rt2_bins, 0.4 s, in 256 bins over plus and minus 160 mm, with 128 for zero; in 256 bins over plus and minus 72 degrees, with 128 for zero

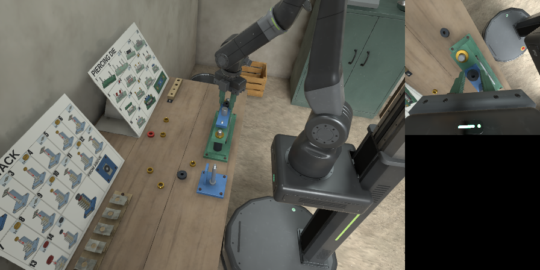R 367 -183 128, 0 1 -100, -84 55 0, 35. Base. Camera 381 665 775, 6 -71 -70, -99 -14 6

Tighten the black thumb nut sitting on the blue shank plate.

0 128 128 127 128 128 145 255 128 128 128
